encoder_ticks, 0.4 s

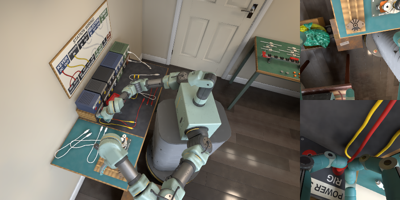R joints 59 19 -59 96 79 -131 31, 604 -122 27, 46 -16 -87, 32 95 -1, 3, tips 0 -14 134, 4 3 133, -8 5 131. L joints 121 49 -93 97 -118 136 -89, 457 283 310, 0 0 -100, 0 -100 0, 142, tips 0 82 147, 71 -41 147, -71 -41 147. Torso joints 260. Base. Camera 359 513 1190, -7 -56 -83, -100 6 5
2719,2264,1374,3138,2947,553,2397,3,0,-14,134,4,3,133,-8,5,131,3420,2600,990,3154,706,3595,1031,142,0,82,147,71,-41,147,-71,-41,147,260,0,0,2048

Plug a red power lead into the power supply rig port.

2719,2265,1375,3134,2930,562,2386,0,0,-3,127,-8,-5,123,2,-1,125,3419,2599,990,3152,706,3595,1030,142,0,82,147,71,-41,147,-71,-41,147,260,0,0,2048
